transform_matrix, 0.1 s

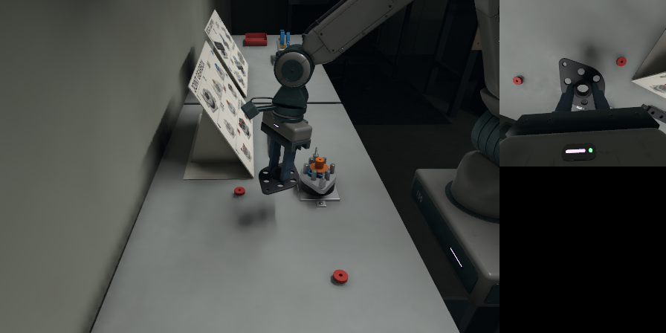R 527 1 131, 10 6 -99, 53 -85 0, 35. Camera 572 650 563, 2 -84 -55, -100 -2 -1
matrix: 0.842 0.530 0.099 0.527 0.526 -0.848 0.065 0.001 0.118 -0.003 -0.993 0.131; gripper: 0.035

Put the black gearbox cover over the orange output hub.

matrix: 0.732 0.676 0.082 0.487 0.672 -0.737 0.072 -0.040 0.110 0.002 -0.994 0.132; gripper: 0.000
